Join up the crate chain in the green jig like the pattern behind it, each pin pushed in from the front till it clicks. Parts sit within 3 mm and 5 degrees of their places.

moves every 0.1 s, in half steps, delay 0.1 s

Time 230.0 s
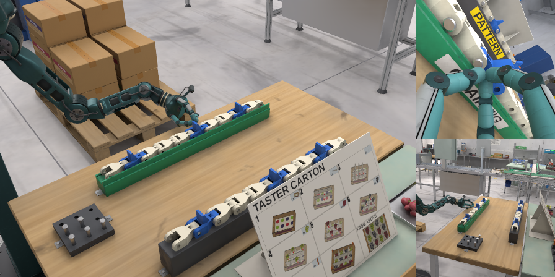C536 R473708571559502419430451448000t500491650i507504650m493504651e362706593

R441458445528514507500
R444456427532516507500
R448458417534518509500
R454462411534518509500
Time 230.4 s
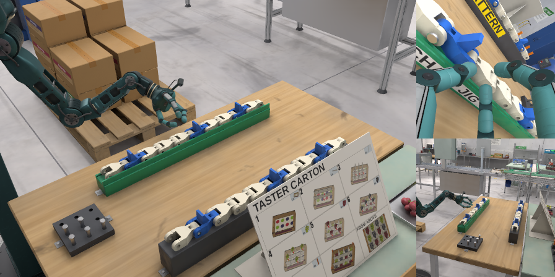C536 R459700560550523417427460445026t500478653i518511652m481511653e359709590

R458468407532518507500
R458472403532518507500
R458474399534516509500
R458478399534516509500
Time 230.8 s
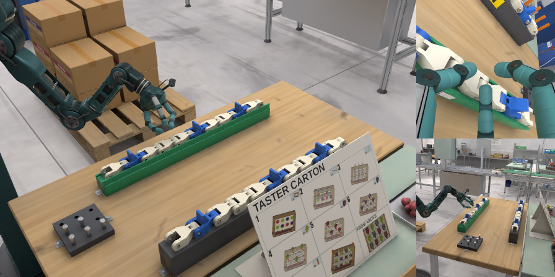C536 R450694540538545420422469445027t500478653i519511652m481511653e364706582

R460482399534516507500
R458486399534516507500
R454488399534516509500
R450494399534516509500
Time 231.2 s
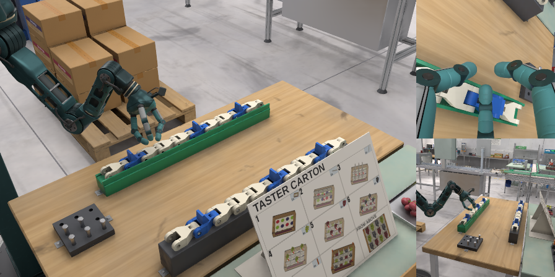C536 R440691519527566430418478447027t500478653i519511652m481511653e370700567

R448500401536514507500
R444508405534514507500
R442512407534514507500
R440514409534516507500
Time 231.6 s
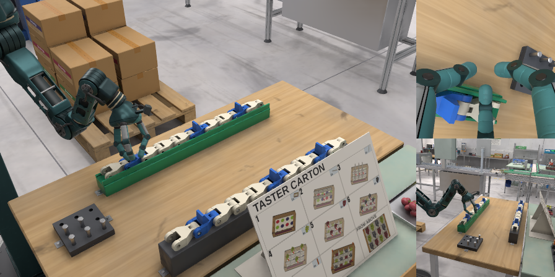C536 R429692500517583446414486452027t500478653i519511652m481511653e371693549

R438516409534516507500
R438520413534514507500
R436520412534514505500
R434520414534514505500
